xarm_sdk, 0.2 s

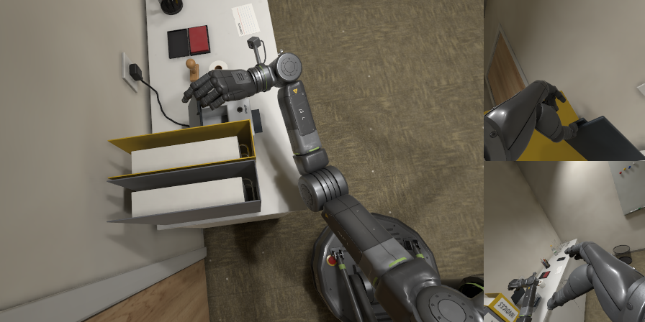R 411 -110 442, 21 93 -31, 96 -14 23, 96, tips 15 -12 123, 21 106 124, 4 106 125, -13 107 122, -28 104 102. L 562 591 231, -25 85 -46, 13 -44 -89, 34, tips 19 -12 122, 15 -79 125, 6 -44 75, -10 -40 66, -21 -39 60. Camera 252 487 801, 25 3 -97, -13 -99 -6
right.set_servo_cartesian([410.8, -110.0, 441.7, 143.3, -66.9, 116.4])
right.set_gripper_position(850)
right.move_thumb(14.9, -12.0, 123.1)
right.move_index(21.1, 105.6, 124.2)
right.move_middle(3.9, 106.3, 125.3)
right.move_ring(-12.5, 106.7, 121.6)
right.move_little(-28.1, 104.4, 102.2)
left.set_servo_cartesian([561.7, 590.8, 231.3, -117.4, -0.2, 16.4])
left.set_gripper_position(305)
left.move_thumb(19.2, -11.9, 122.3)
left.move_index(15.4, -79.3, 125.5)
left.move_middle(6.0, -43.5, 74.5)
left.move_ring(-9.7, -40.1, 66.2)
left.move_little(-20.9, -39.0, 60.0)

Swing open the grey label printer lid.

right.set_servo_cartesian([411.0, -109.9, 441.0, 143.4, -66.9, 116.1])
left.set_servo_cartesian([561.3, 629.4, 241.1, -120.0, 0.1, 16.4])
left.set_gripper_position(283)
left.move_thumb(16.5, -14.9, 123.3)
left.move_index(15.4, -79.4, 125.5)
left.move_middle(6.0, -43.8, 74.9)
left.move_little(-20.7, -39.1, 60.0)
